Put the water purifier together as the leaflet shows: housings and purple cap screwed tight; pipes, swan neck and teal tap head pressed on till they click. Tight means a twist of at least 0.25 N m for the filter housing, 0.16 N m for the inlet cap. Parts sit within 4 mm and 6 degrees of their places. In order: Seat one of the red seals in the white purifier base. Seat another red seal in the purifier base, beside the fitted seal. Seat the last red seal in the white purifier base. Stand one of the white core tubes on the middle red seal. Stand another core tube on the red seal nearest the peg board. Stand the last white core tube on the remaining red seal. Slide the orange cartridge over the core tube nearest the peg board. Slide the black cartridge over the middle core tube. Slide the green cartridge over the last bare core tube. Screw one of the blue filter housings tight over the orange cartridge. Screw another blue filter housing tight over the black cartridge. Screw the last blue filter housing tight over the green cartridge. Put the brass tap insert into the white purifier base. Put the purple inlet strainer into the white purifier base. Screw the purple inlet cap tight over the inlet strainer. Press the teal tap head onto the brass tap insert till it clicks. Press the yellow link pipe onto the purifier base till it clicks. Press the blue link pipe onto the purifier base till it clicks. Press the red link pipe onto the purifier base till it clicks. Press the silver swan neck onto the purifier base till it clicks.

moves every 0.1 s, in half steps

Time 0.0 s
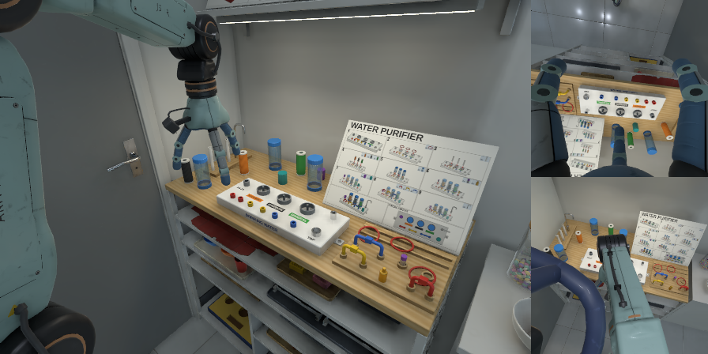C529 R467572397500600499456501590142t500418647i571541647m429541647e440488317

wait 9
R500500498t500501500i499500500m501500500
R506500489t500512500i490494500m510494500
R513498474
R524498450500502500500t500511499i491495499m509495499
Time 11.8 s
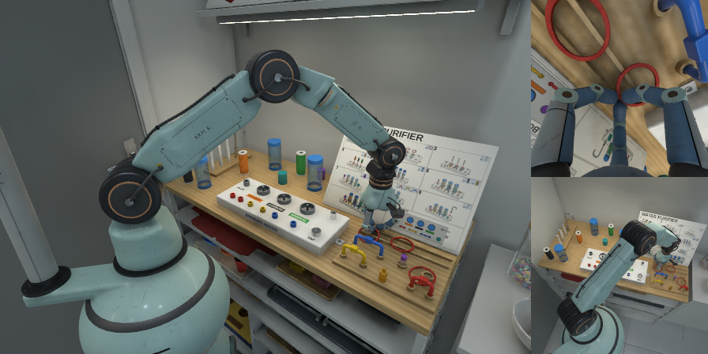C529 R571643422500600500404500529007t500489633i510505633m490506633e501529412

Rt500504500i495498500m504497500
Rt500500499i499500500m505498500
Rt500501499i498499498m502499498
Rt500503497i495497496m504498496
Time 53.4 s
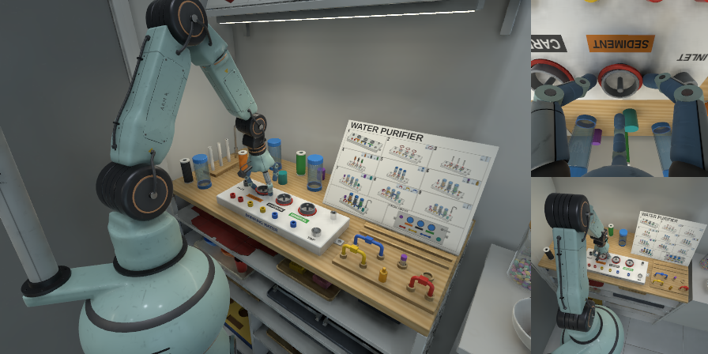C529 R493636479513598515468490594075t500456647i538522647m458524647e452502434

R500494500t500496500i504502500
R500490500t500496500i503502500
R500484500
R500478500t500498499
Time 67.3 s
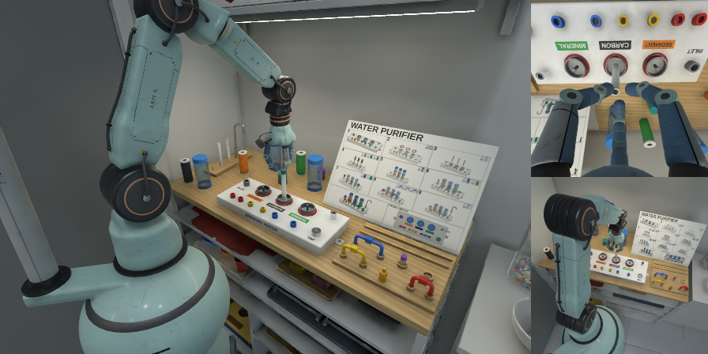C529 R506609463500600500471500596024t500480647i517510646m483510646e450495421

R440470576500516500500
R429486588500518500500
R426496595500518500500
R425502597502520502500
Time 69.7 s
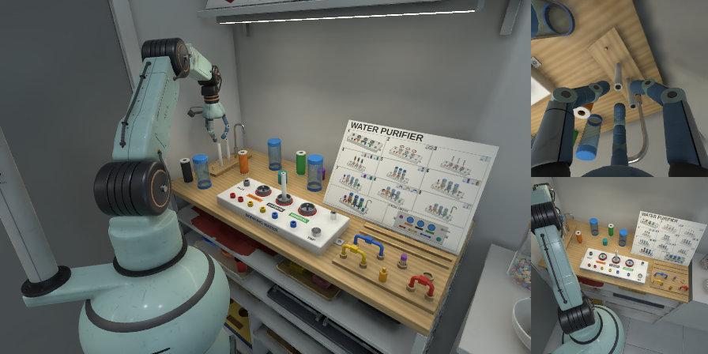C529 R443613546500600500520500598031t500478647i521512646m480512647e433523463

R502528498t500505500i496498500m504497500
R502530498t500505500i496498500m504497500
R502528498t500505500i496497500m504497500
R500522500t500505500i496497500m504498500
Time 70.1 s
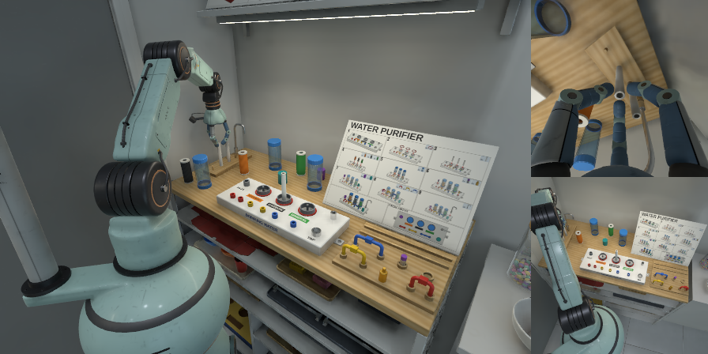C529 R444619545500600500520500598020t500483647i516510646m484509647e433525464

R500514502t500505500i496497500m504498500
Rt500505500i496498500m504498500
R500500500t500505500i496498500m504497500
Rt500501499i499499499m502499499
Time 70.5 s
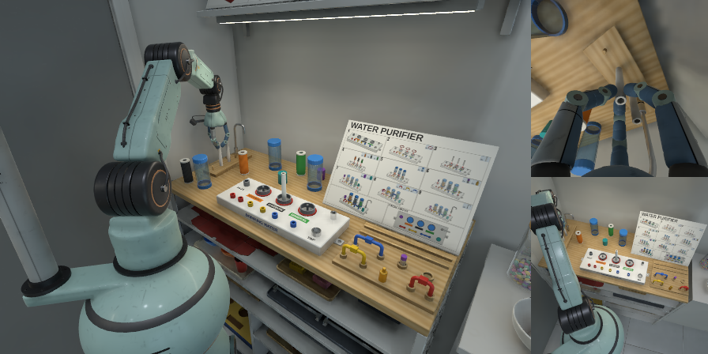C529 R444621545500600500520500598012t500488647i513508647m487508647e433526465

Rt500503498i495497497m506497497
Rt500507496i491494494m510494494
Ri490495495
hold
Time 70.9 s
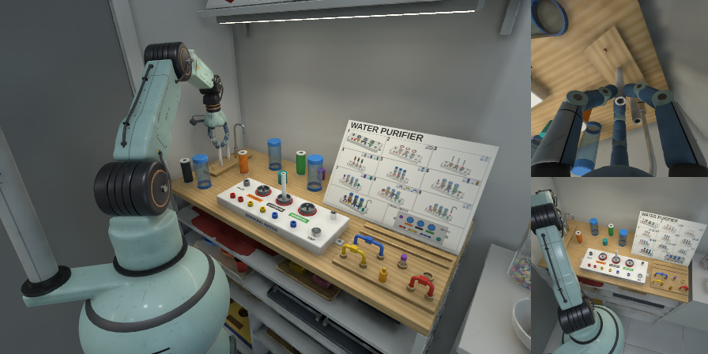C529 R444621545500600500520500598010t500489646i512507646m488507646e433526465

hold
Ri492495496
R500498500
R500488500
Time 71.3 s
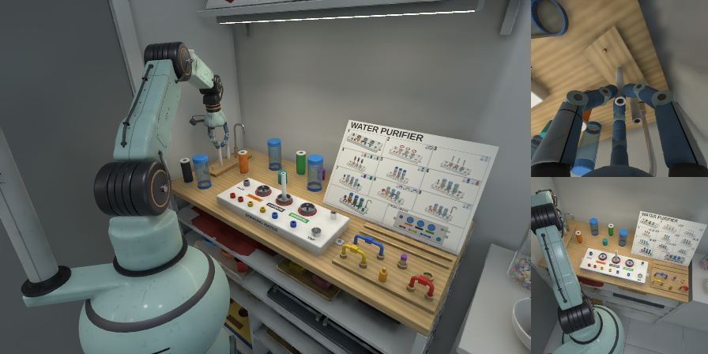C529 R444621545500600500520500598010t500489646i512507646m488507646e433526465

R500476498
R503464496
R506458491500498500500
R520464473500492500500
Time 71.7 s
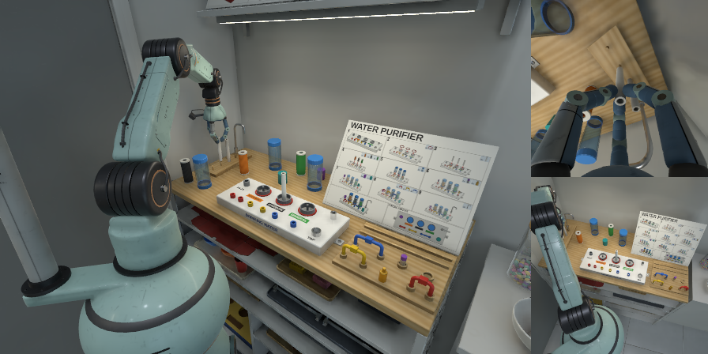C529 R444614545500600500520500598010t500489646i512507646m488507646e433522462

R535474450500488500500
R549482428500484500500
R560488414500480500500
R566492405498476500500
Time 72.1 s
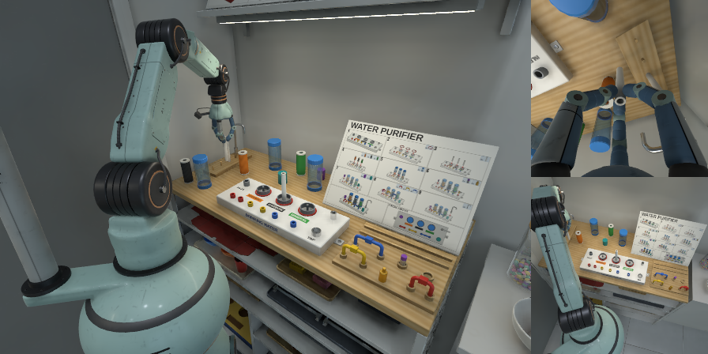C529 R454609530500600501508499600010t500489646i512507646m488507646e436511451

R566494405498474498500
R566496405498474498500
R566498407498476500500
R566500407498476500500
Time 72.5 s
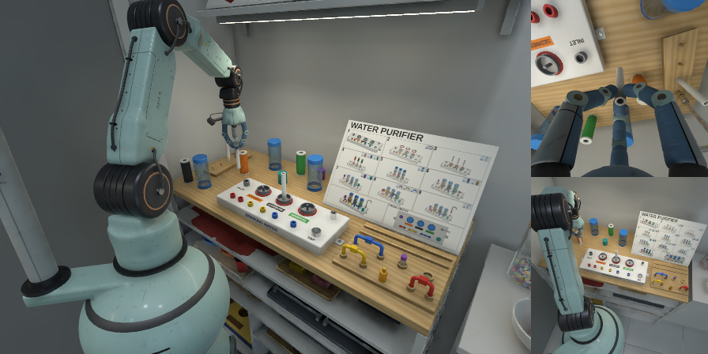C529 R469608509500600501488499599010t500489646i512506646m488507646e440501438

R566500405498478498500
R566498403498480498500i492498496
R566498407498484500500
R557500420498488500500
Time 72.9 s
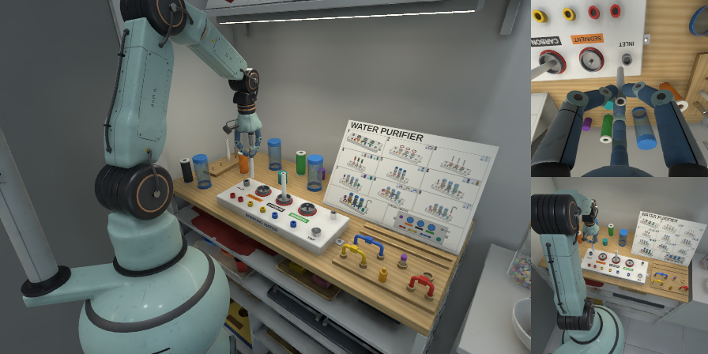C529 R483608488500600501473499596009t500489646i512505646m488507646e442496428

R546500436498492500500
R531500455
R520500473498498498500i492499497
R509500487
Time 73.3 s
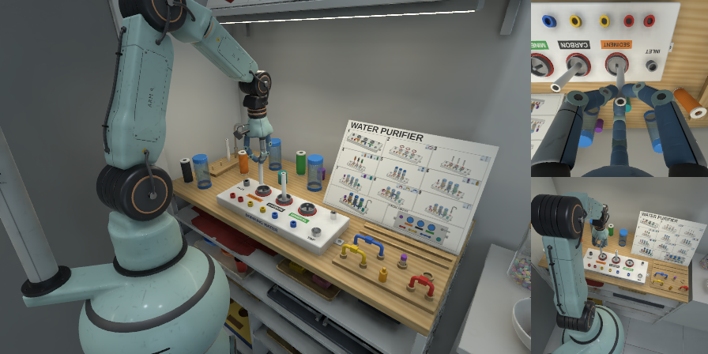C529 R490608477500600501469499595009t500489646i512506646m488507646e444494423

hold
hold
hold
R502504500
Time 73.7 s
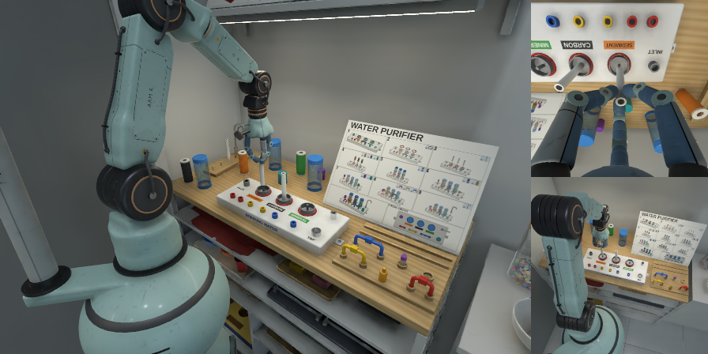C529 R490608476500600501469499595009t500490646i512506646m488507647e444494423

R502508500
R504510501
R502510500
R500510500
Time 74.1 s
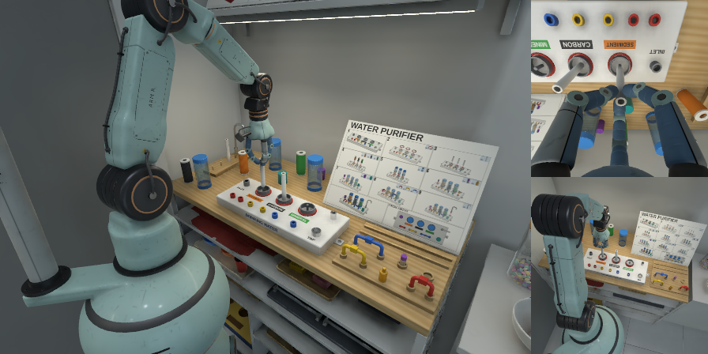C529 R491610476500600501469500595009t500490646i512506646m488507647e445495424

R498510500
R500512500
R500512500
R500512500i491499496m510494494
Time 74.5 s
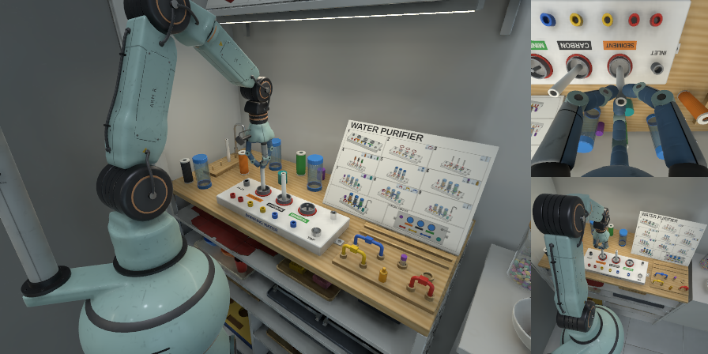C529 R491612476500600500469500595009t500490646i512506646m488507647e445495425

R500510500
R500510500
R500510500
R500512500
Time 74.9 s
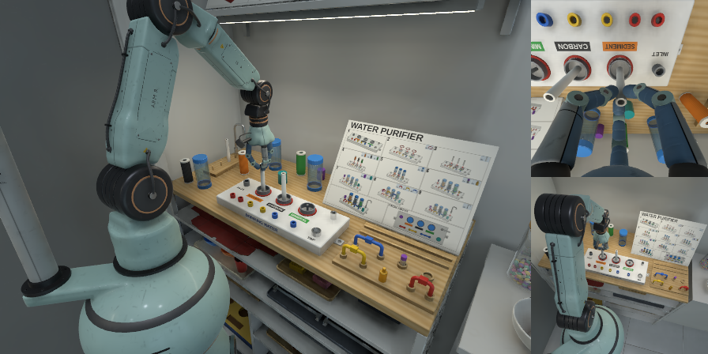C529 R491615476500600500469500595009t500490646i511508646m487506646e446496426

R500512500
R500510500
Ri493497497m512495494
hold
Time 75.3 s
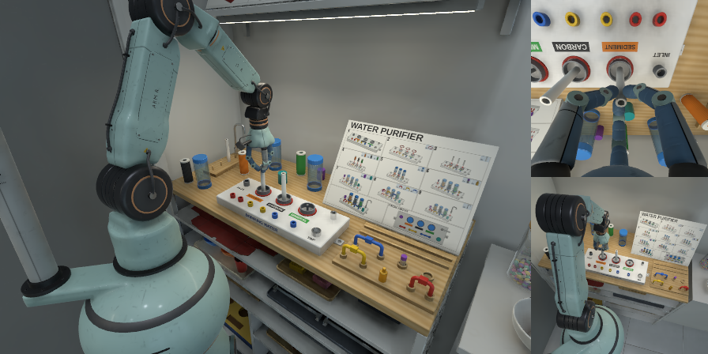C529 R491616476500600501469500595009t500490646i511507646m487506646e447496427

hold
Rt500503498i496498498m507497497
R500500500t500501500i499500500m501499500
R500490500t500498500i501501500m498501500
R500478502t500496500i503502500m497502500
R491464513500498500500t500490500i507504500m494504499
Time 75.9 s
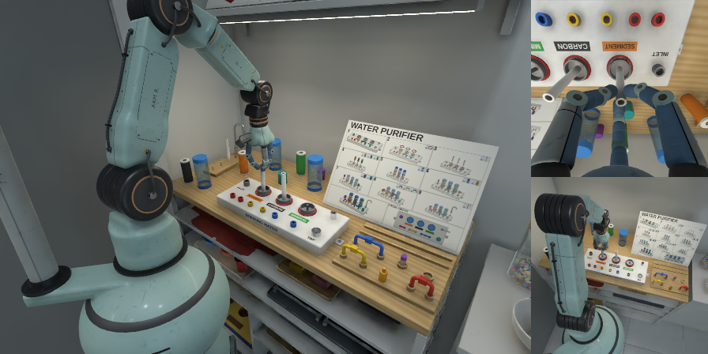C529 R491614476500600500469500595013t500488646i512508646m485508647e446496426

R480456527500494500500t500486500i512506500m490506499
R463460552498488500500i508504500m493505500
R448470575498484500500i505502501
R439484592500480502500m500501501
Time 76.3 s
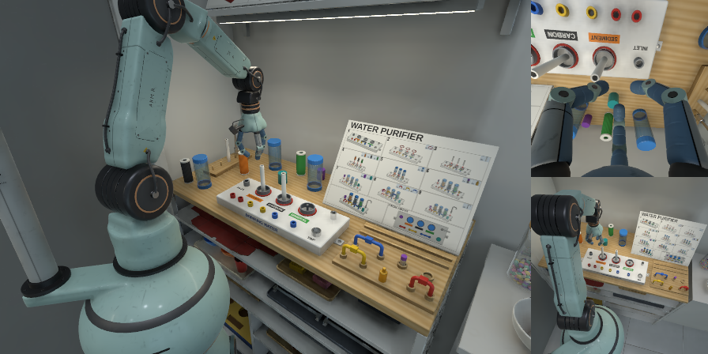C529 R484606487501600500461501592035t500474646i522513646m477513646e442495427

R434494595500478502500t500500501
R436500595500478500500
R436504597502478500500
R435508599502478502500
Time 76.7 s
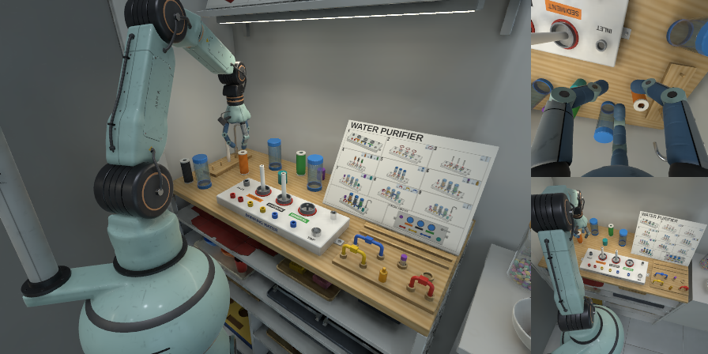C529 R469605509501600499446501584036t500474647i522513647m478513647e440501438

R437510600502478502500
R441510600502480500500
R445512603502480500500
R451514604502480502500
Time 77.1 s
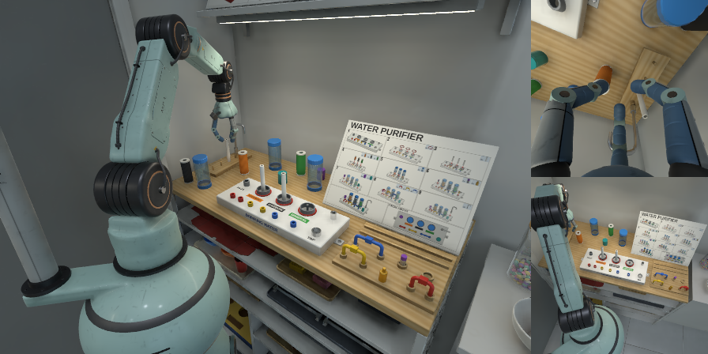C529 R456607531501600499434501575035t500474647i522513647m478513647e437512453

R459514602502482502500
R475516593502488500500
R491516578502492500500
R502512553
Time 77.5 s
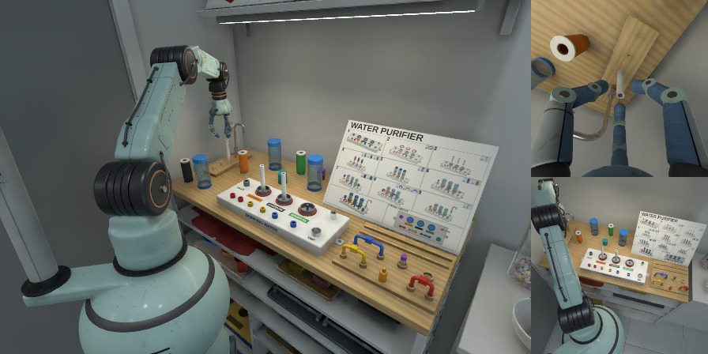C529 R450611551500600499426501568035t500474647i522513647m478513647e436531468

R506508532502498500500
R505502513
hold
hold
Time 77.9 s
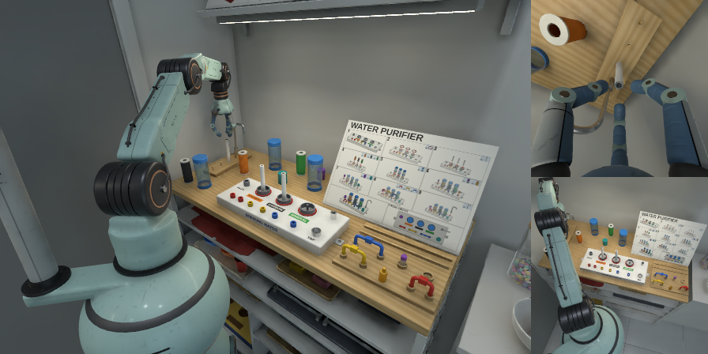C529 R451612555500600499426500567035t500474647i522513647m478513647e437536471

hold
R500512500t500506500i495497500m505497500
R500526498
R500534498t500506500i495497500m505497500
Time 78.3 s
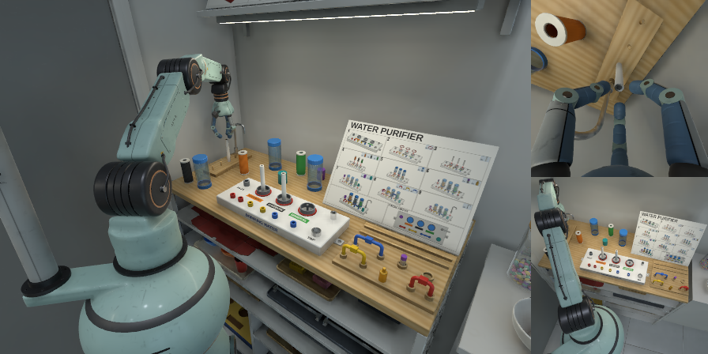C529 R451614555500600499426500567028t500479647i519511647m481511647e437537471

R500534500t500506500i495497500m505497500
R500530500t500506500i495497500m505497500
R500522500t500506500i495497500m505497500
Rt500506500i495497500m505497500
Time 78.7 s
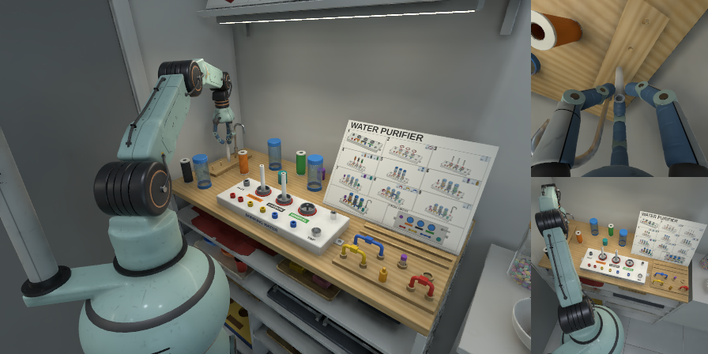C529 R451621555500600499426500567015t500485647i514508647m486508647e437538472

Rt500506500i495497500m505497500
Rt500502499i497498499m501499499
Rt500504498i495497497m506497497
Rt500507496i490494494m510494494
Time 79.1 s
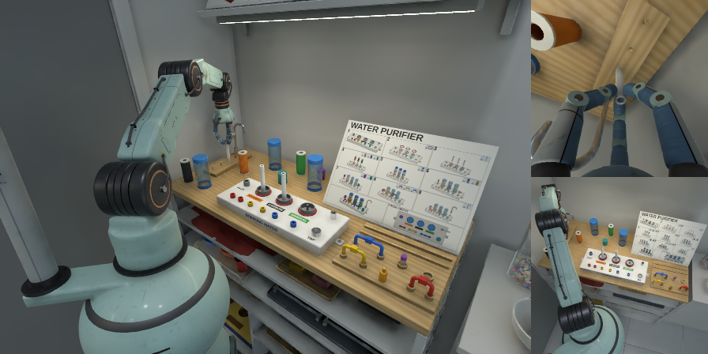C529 R451621555500600499426500567011t500488647i512507648m487507647e437538472

Rt500508495i489494493m512493493
Ri490494494m511494494
hold
Ri491495495
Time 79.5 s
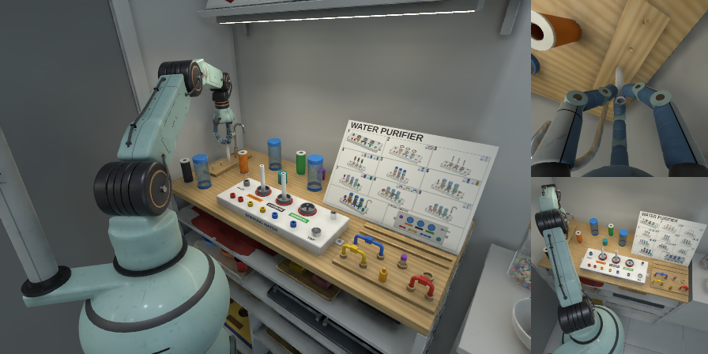C529 R451621555500600499426500567009t500488646i511506646m488507647e437538472

R500498500
R500488500
R498472498
R498452491
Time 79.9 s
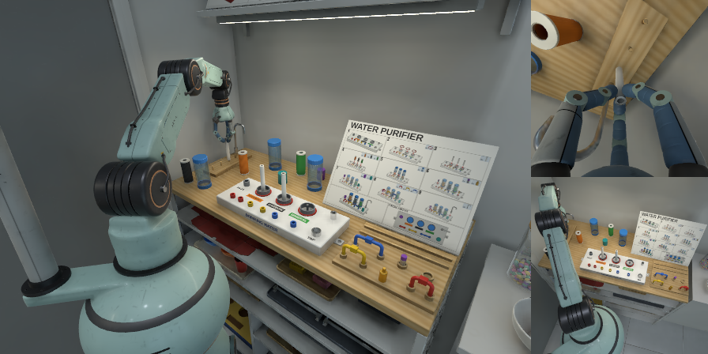C529 R451618555500600500426500567009t500488646i511506647m488507647e437537471

R496440481500504500500
R497442453500508500500
R502454421500512500500t500507497i490496495
R522468398500516500500
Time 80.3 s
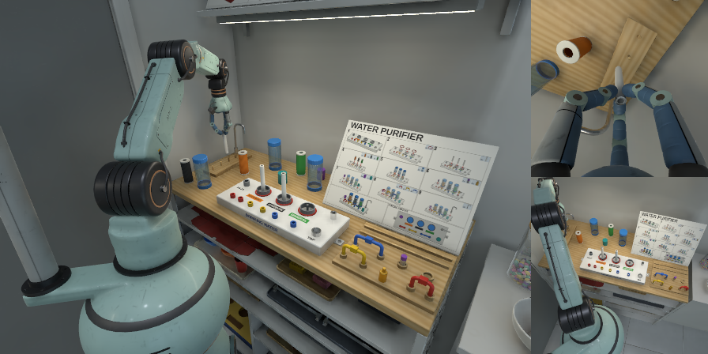C529 R451606545500600500430500571009t500489646i511506647m488507647e436522462

R546482391500518500500
R567494397498518500500
R578498404498516500500
R586500405498516500500
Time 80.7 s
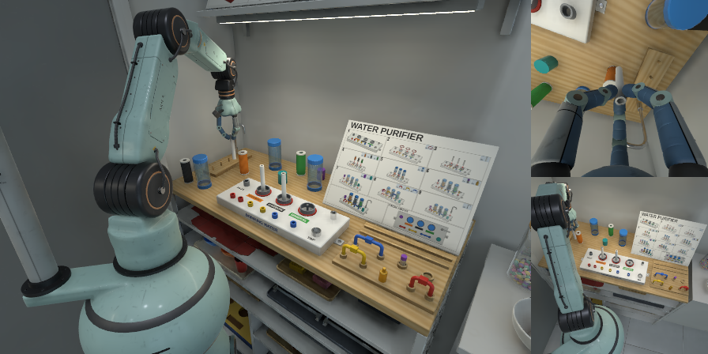C529 R464604522500600501440499580009t500488646i511506647m488507647e439506445

R590502408498516500500
R591504410498516500500
R589504412498516500500
R589506412498516500500
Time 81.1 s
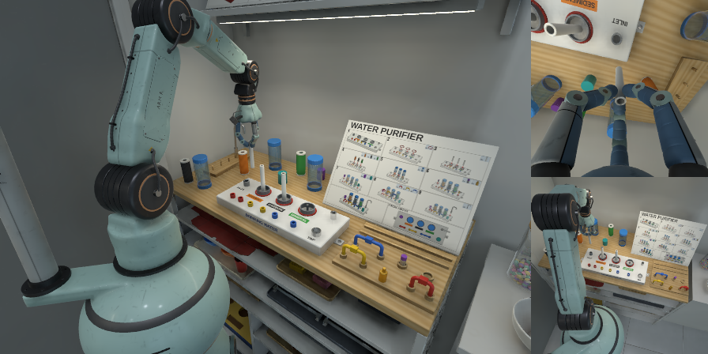C529 R483604501499600501450499587009t500488646i511506647m488507647e445500435

R587506409498514498500
R588506405498514498500
R585504403498514500500
R581506402498512500500
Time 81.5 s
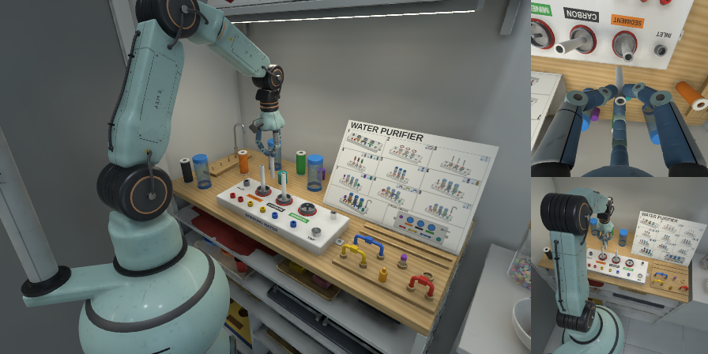C529 R502606481499600501460499591009t500488646i511506647m488507647e450497427

R580506398498512498500
R576506395498510498500i490496495m510493494
R571506398498508498500
R561506408498506500500
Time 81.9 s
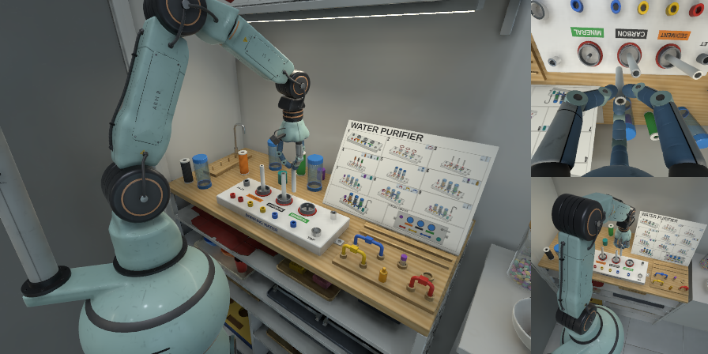C529 R518607458500600501467499594009t500488646i511507647m488506647e456496420

R546504425498504500500
R531504447
R519502467
R509502485
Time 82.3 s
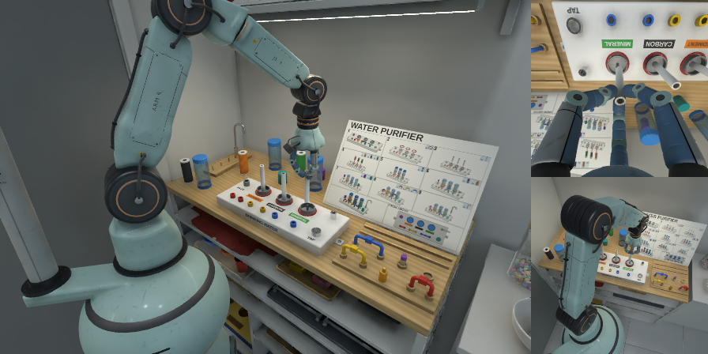C529 R526608445500600501469499595009t500488646i511507647m488506647e459496416

hold
R500500500
Rm511495494
hold
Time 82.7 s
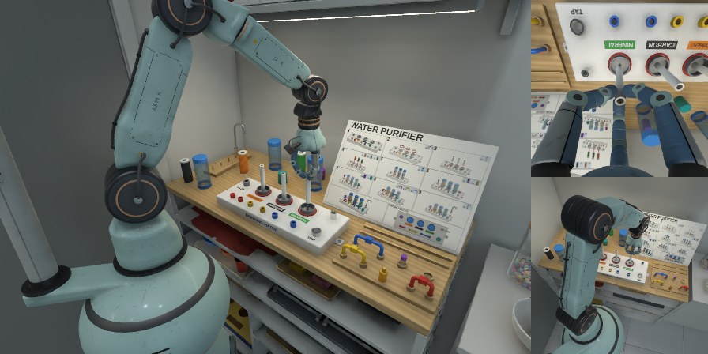C529 R526608445500600500469500595009t500488646i511507647m488506647e459496416

R500504502
R499510504
R500512502
R500510500
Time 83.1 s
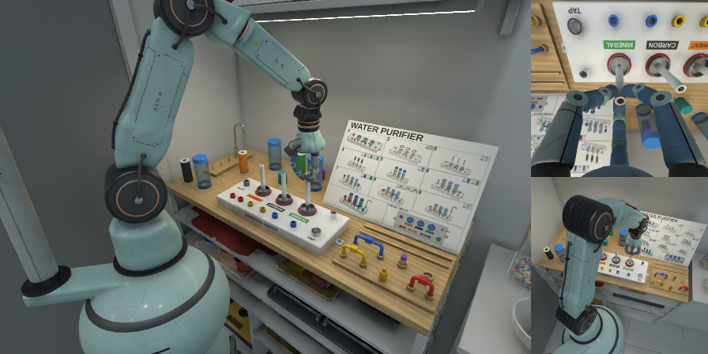C529 R526610445500600500469500595009t500488646i511507647m488506647e460497417

R500510500
R500512500
R500512500
R500510500
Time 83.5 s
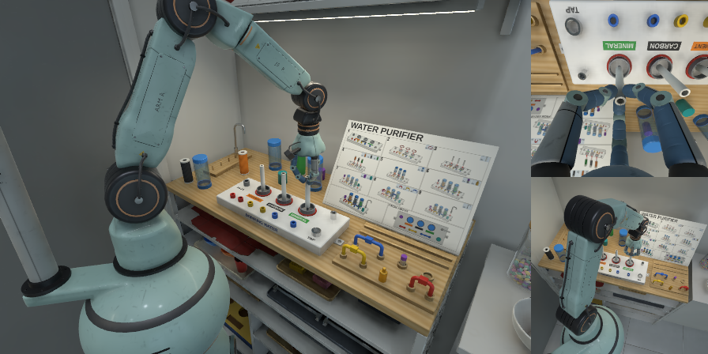C529 R526612445500600500469500595009t500488646i511507647m488506647e461497417

R500510500
R500512500
R500512500
R500510500
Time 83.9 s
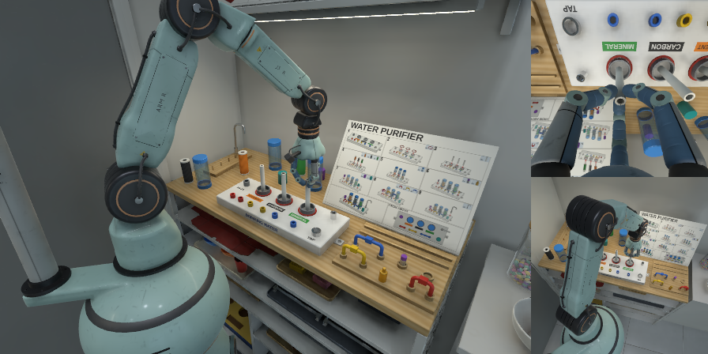C529 R526614445500600500469500595009t500488646i511507647m488506647e462498418

R500510500
R500512500
hold
hold
hold
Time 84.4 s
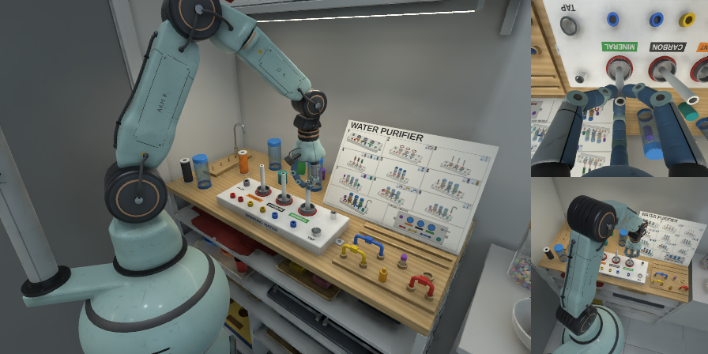C529 R526616445500600500469500595009t500488646i511507646m488506647e463499418

Rt500504498i494497497m507497496
R500500500t500501500i499499500m501499500
R500490500t500498500i502501500m499501500
R498476502t500496500i503502500m497502500
R492462511t500492499i507504499m494504499
